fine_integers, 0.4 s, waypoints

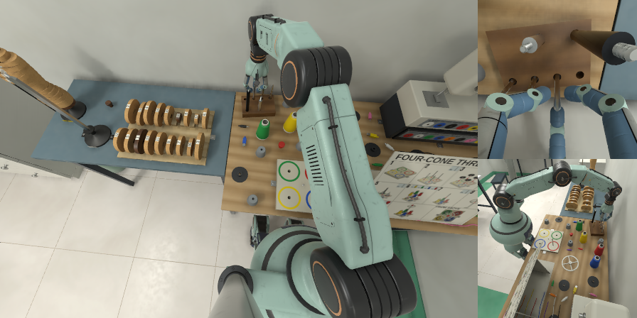R 624 212 104, -1 0 -100, 45 89 0, 19, tips 0 -17 146, 15 9 147, -15 9 147. Base. Camera 29 216 740, 36 4 -93, 11 -99 0
62438,21178,10394,-7244,-30501,1,1921,0,-1742,14605,1535,906,14682,-1527,871,14655,0,0,0

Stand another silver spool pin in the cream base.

62424,21170,8145,-7247,-30515,-12,1161,0,-1677,14677,1313,798,14696,-1388,828,14669,-6,-23,0
